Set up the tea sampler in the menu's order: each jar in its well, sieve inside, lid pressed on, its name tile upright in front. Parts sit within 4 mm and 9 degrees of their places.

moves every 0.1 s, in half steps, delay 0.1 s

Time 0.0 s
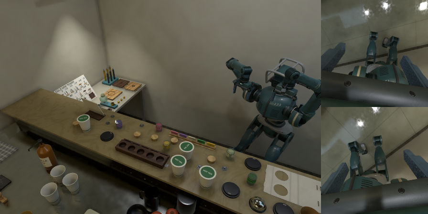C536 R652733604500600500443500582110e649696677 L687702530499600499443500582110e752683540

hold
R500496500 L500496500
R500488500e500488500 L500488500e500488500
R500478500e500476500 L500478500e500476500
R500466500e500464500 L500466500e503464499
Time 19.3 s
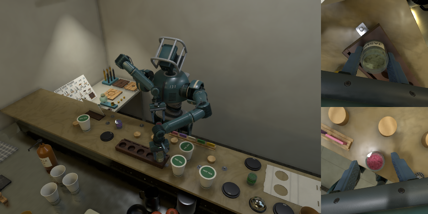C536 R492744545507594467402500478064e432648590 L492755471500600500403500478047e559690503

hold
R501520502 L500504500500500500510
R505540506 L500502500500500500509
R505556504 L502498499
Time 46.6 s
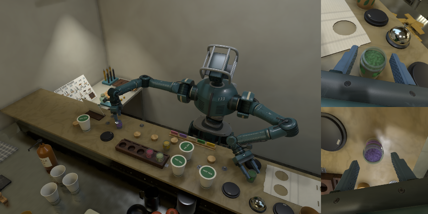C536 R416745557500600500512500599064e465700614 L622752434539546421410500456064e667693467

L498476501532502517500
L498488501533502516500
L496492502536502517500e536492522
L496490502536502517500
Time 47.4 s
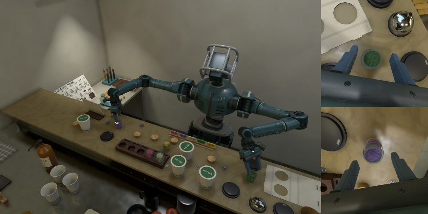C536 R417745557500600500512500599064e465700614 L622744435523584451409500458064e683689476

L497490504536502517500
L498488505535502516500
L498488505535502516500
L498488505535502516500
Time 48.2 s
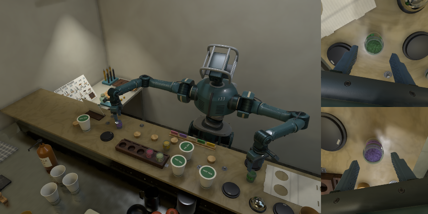C536 R417745557500600500512500599064e465700614 L621741437501600497408500461064e685691477

L500522500
L500510500500500500500
hold
hold
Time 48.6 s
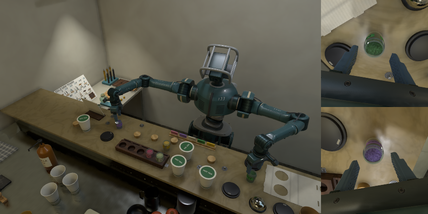C536 R417745557500600500512500599064e465700614 L621745437500600500408500462064e685693476

L500516500
L501532502e500502500
L503548501
L500550500
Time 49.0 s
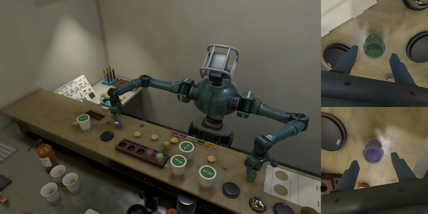C536 R417745557500600500512500599064e465700614 L621748437500600500408500462064e685693476

L500542500
L500528500
L500514500
hold
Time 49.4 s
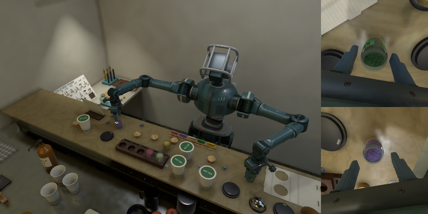C536 R417745557500600500512500599064e465700614 L621757437500600500408500462064e685695476

L500500500
L500500500500500500474
hold
hold
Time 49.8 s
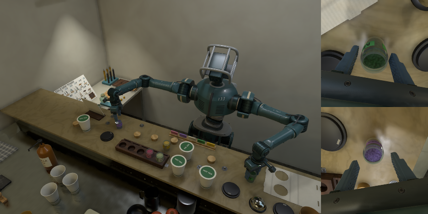C536 R417745557500600500512500599064e465700614 L621758437500600500408500462057e685696476

hold
hold
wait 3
R500480500 L500480500
R500456500 L500458500
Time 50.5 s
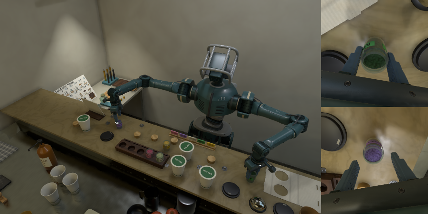C536 R417745557500600500512500599064e465700614 L621758437500600500408500462047e685696476

R500428500 L500428500
R500410500 L500410500
R500398500 L499398498e493466504
R500400500 L499398498e488462502
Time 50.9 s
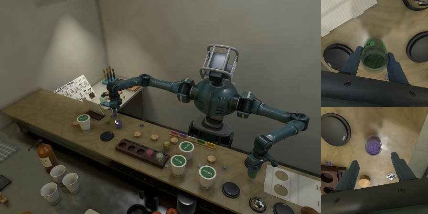C536 R416732557500600500513500599064e465696612 L621744437500600500408500462047e685693477

R500414500 L500398500e485462501
R500434500 L500400500
R500474500 L500414500
R500508500 L500436500
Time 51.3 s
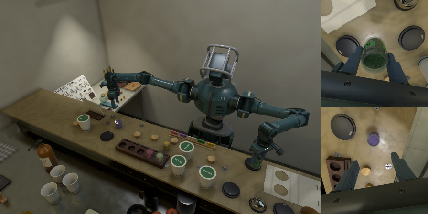C536 R417714557500600500512500599064e465689606 L621723437500600500408500462047e683685477

R500518500 L498476501
L498508501
L500518500
hold
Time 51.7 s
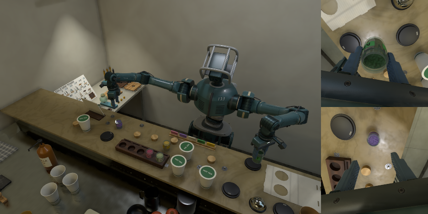C536 R417715557500600500513500599064e465690607 L621716437500600500408500462047e682683477

hold
hold
hold
hold
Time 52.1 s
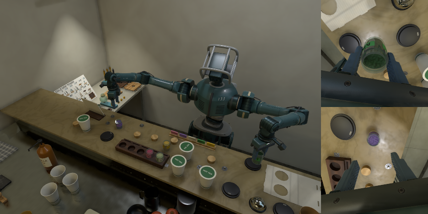C536 R417715557500600500513500599064e465690607 L621718437500600500408500462047e682683477

B500498500
B500495500
B500491500
B500487500
B500484500
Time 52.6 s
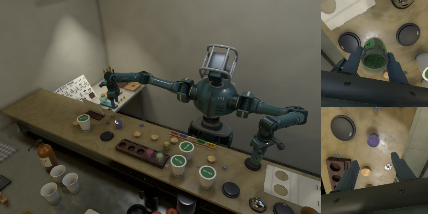C536 R415715557500600500513500599064e463690608 L619718438500600500408500462047e680683478

B500480500
B500477500
B500474500
B500471500
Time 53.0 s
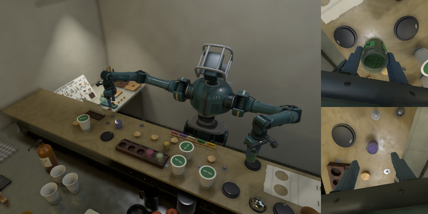C536 R408715561500600500513500599064e456690611 L612718442500600500408500462047e673683481

B499468500
B499466501
B500464501
B500463500
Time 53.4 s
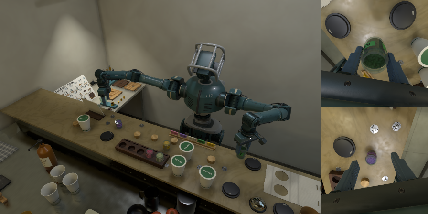C536 R397715567500600500512500599064e445690617 L601718448500600500408500462047e662683488

B500461500
B500460500
B500460500
B499460500
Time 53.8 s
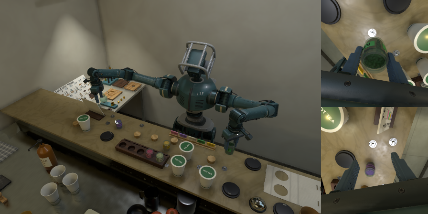C536 R383715574500600500512500599064e431690624 L587718455500600500408500461047e648683495

B499459500
B500459501
B500460500
B500462500
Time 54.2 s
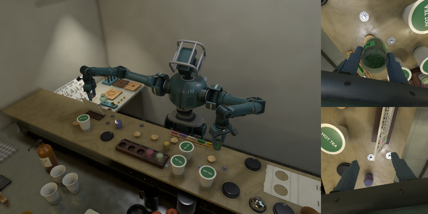C536 R368715582500600500512500599064e416690632 L572718463500600500408500461047e633683503

L502500499 B500464500
B500466501
B500467500
B500469500
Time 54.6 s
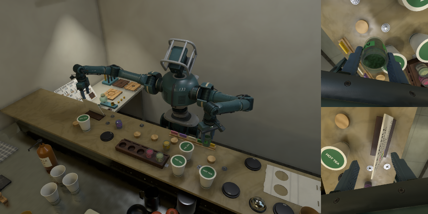C536 R354715589500600500512500599064e402690639 L559718470500600500408500461047e619683510

B500472500
B499475500
B499479500
B500482500
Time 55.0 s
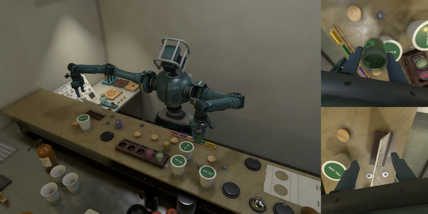C536 R343715595500600500512500599064e392690645 L548718476500600500408500461047e609683516

B500485500
B500488500
B500493500
B500497500
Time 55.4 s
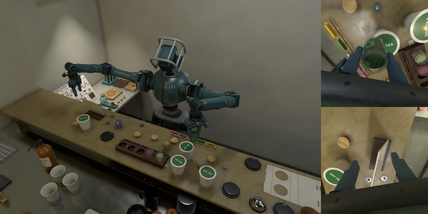C536 R337715598500600500512500599064e386690648 L542718479500600500408500461047e603683519

hold
hold
hold
hold
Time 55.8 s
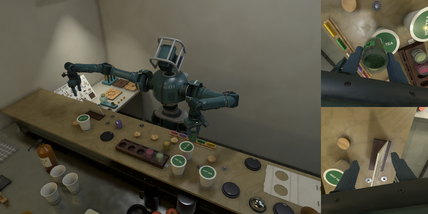C536 R337715598500600500512500599064e385690648 L542718479500600500408500461047e602683519

R521504489500498500500 L477504503500502500500
R546506476 L451510505500506500500
R571510463500496500500 L420516507500510500500
R588512452500494500500 L401520508500512500500
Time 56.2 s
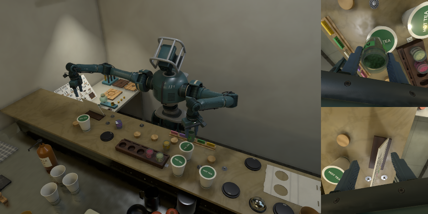C536 R342716596500600500511500599064e385691650 L537719480500600500407500463047e599682518

R599514447500494500500 L391522511500514500500
R602514445500494500500 L388522510500514500500e416484473
R603516447499494498500 L390522509501514502500e412486478
R601514448499494498500 L390522509498514501500e409492481
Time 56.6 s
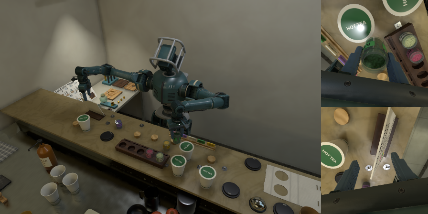C536 R361719586499600500507500600064e385693651 L515723482500600500404500472047e584680511

R603514447499494498500 L388522510498514501500e404498484
R604514444500492500500 L388520510500514500500e400504489
R602514445499492498500e500468462 L388522510501514502500e399506496
R602514445499494498500e504464455 L390524509499514503500
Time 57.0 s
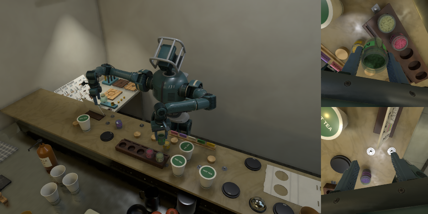C536 R382722575499600500503500600064e385690647 L492728484501600500402501482047e563679508

R602516445499494498500 L391524511498514501500
R600522446500494500500 L395526509500514500500
R592538451499494498500 L412540509500510500500
R579558457499496498500 L437556505498508501500
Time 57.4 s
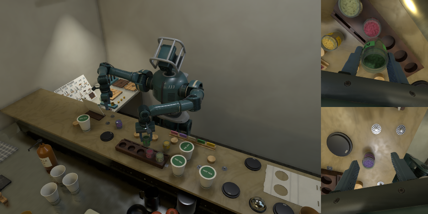C536 R403725564499600500498500600064e386683636 L470733487500600500400501492047e541682510

R558574468499496498500e502498456 L470554502
R536578479 L490540498
R516566492 L500520500
R504546498
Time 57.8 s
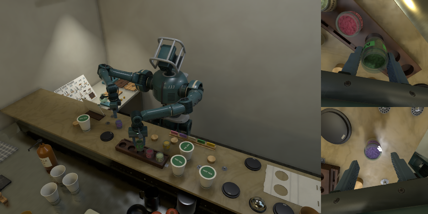C536 R416739558500600501495499600064e386682627 L461743487500600500400500495047e533688511

R499522498 L500500500
R500508500
hold
hold
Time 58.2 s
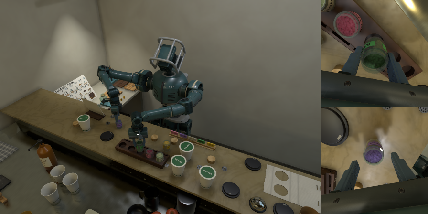C536 R417746557500600500495500600064e385684626 L461744487500600500400500495047e533688510

L501514502
L502530504
L504540503
L500538500
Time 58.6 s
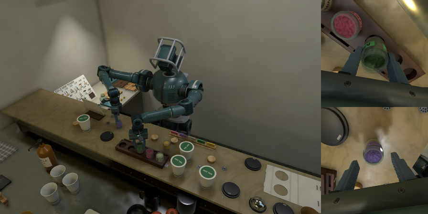C536 R417746557500600500495500600064e385684626 L461748488500600500400500495047e533690510

L500536500
L500530500
L500518500
L500506500
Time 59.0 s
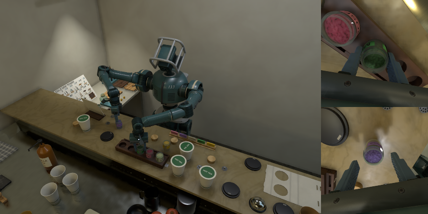C536 R417746557500600500495500600064e385684626 L461755488500600500400500495047e533693509

hold
hold
L500502500500500500510
L500500500500500500509
L500498500
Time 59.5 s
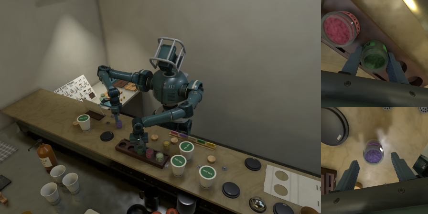C536 R417746557500600500495500600064e385684626 L461755488500600500400500495048e533694509

L500494500
L500476500
L503456501
L522436507e522460500
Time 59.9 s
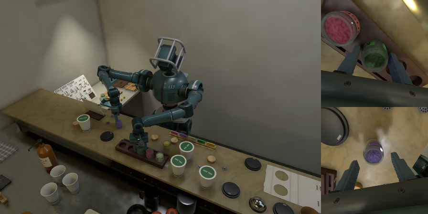C536 R417746557500600500495500600064e385684626 L461753488500600500400500495056e534693509

L545432513500500500508e549452495
L574446521
L594470526
L605482529502500499500
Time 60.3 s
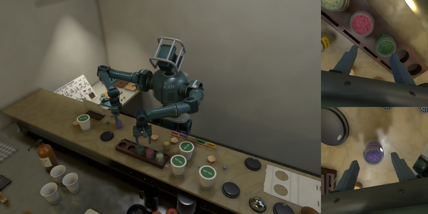C536 R417746557500600500495500600064e385684626 L470741490500600499400500495064e543684508

L605482529
L603480530
L599486530502500499500
L580512524
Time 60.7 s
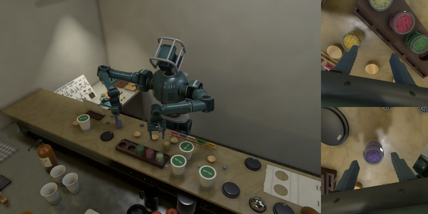C536 R417746557501600500495500600064e385684626 L491737496500600499400500495064e566681507

L553538515e552516505
R499500498 L526548507e523514501
L508538503
L500520500
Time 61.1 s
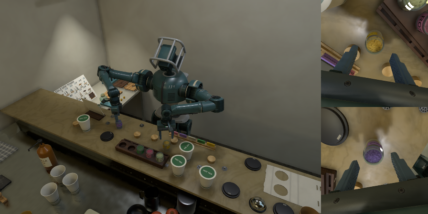C536 R417746557500600500495500600064e385684626 L503742499500600500400500495064e578684508

hold
hold
hold
L498518501
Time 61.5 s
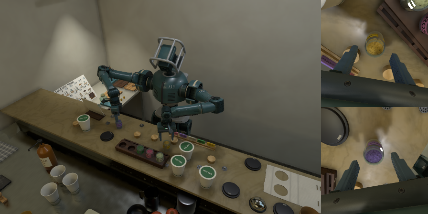C536 R417746557500600500495500600064e385684626 L503745499500600500400500495064e578685508

L498536501
L500550500
L500552500
L500544500
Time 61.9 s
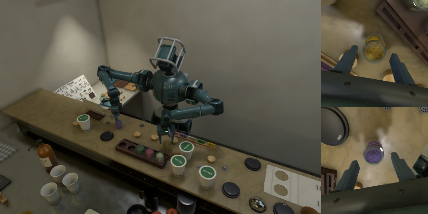C536 R417746557500600500495500600064e385684626 L503752499500600500400500495064e578687507

L500532500
L500516500
hold
hold
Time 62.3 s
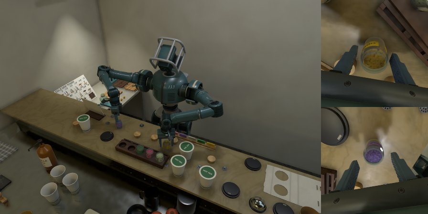C536 R417746557500600500495500600064e385684626 L503758499500600500400500495064e577690506

L500500500500500500474
hold
hold
hold
hold
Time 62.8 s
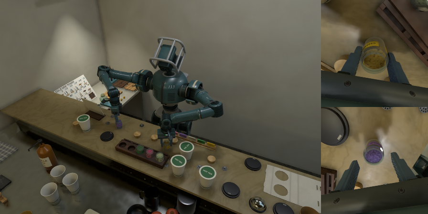C536 R417746557500600500495500600064e385684626 L503758499500600500400500495048e577691506

hold
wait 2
L498474501
L493446499
L479418498e483460506
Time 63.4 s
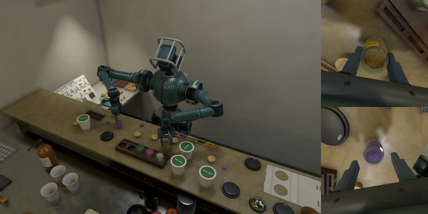C536 R417746557500600500495500600064e385684626 L503755499500600500400500495047e577690506

L458408497e463454506
L430414496e432458504
L409436493e409470502
L393460492e392482504
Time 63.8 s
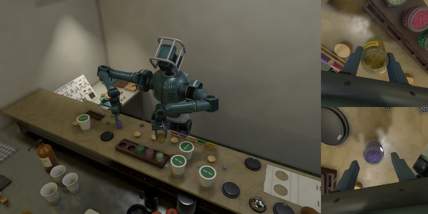C536 R417746557500600500495500600064e385684626 L492737499500600500400500495047e570682507

L385480492e385494508
L383490491e382502516
L383494491
L383500491
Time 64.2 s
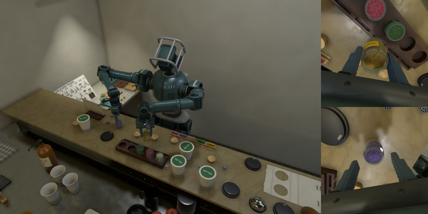C536 R417746557500600500495500600064e385684626 L469733497501600501400501495047e546680509

L385510492
L410536492
L439560495
L470562495
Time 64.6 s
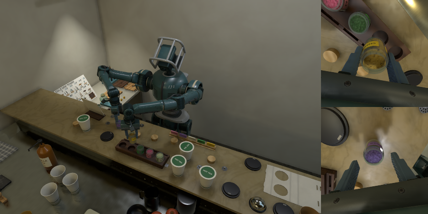C536 R416746557500600500495500600064e385684626 L448737496501600501400501495047e521685517

L491546496
L499524498
hold
hold
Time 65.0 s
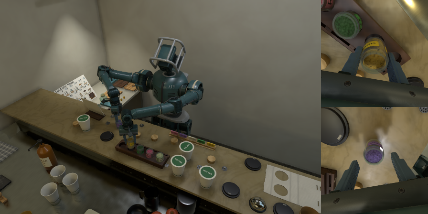C536 R417746557500600500495500600064e385684626 L446745496500600500400500495047e517691518

hold
L502514499
L502528499
L502538499
L500536500
